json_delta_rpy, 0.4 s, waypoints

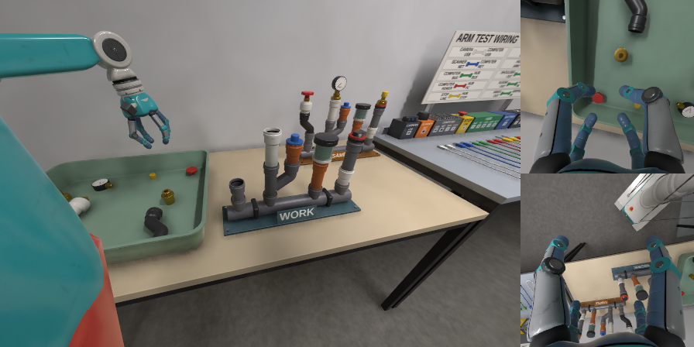R 487 -99 461, 0 0 -100, 0 100 0, 126, tips 0 -73 123, 72 0 123, 0 72 123, -72 0 123. L 288 611 198, 14 -8 -99, -94 -32 -10, 49, tips 0 31 123, 31 0 123, 0 -31 123, -31 0 123. Base. Head 43 33. Camera 141 61 395, 61 57 -55, 68 -73 0

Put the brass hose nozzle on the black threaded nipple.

{"right": {"position": {"x": -0.1, "y": 0.0, "z": 0.0}, "thumb": {"thumb_x": 0.0, "thumb_y": 0.1, "thumb_z": 0.0}, "index": {"index_x": -0.1, "index_y": 0.0, "index_z": 0.0}, "middle": {"middle_x": 0.0, "middle_y": -0.1, "middle_z": 0.0}, "ring": {"ring_x": 0.1, "ring_y": 0.0, "ring_z": 0.0}}, "left": {"position": {"x": -103.6, "y": 97.1, "z": -37.0}, "rotation": {"roll": 2.5, "pitch": 3.2, "yaw": 21.9}, "thumb": {"thumb_x": 0.0, "thumb_y": 0.0, "thumb_z": -0.6}, "index": {"index_x": 0.1, "index_y": 0.0, "index_z": 0.0}, "middle": {"middle_x": 0.0, "middle_y": -0.2, "middle_z": 0.1}, "ring": {"ring_x": -0.3, "ring_y": 0.0, "ring_z": 0.1}}, "base": {"forward": 0.0, "left": 0.1, "turn_left": 0.0}}
